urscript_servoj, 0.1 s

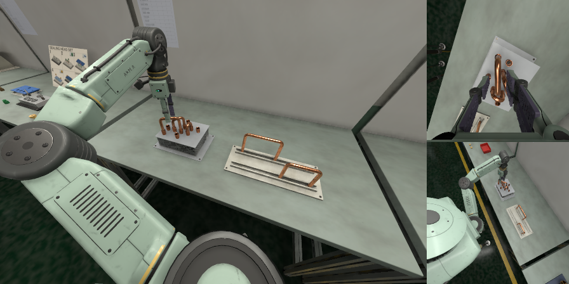R joints -74 109 75 82 -107 -107 62, 692 272 169, -1 1 -100, 97 26 0, 34. Torso joints 618. Base. Camera 237 13 491, 71 11 -70, 16 -99 0
servoj([-1.2894, 1.9013, 1.3123, 1.4314, -1.8673, -1.8681, 1.0789])
rq_move(183)
set_torso([0.618])
set_base([0.000, 0.000, 0.0000])

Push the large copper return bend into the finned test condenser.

servoj([-1.2827, 1.9327, 1.2929, 1.4268, -1.8979, -1.8892, 1.0742])
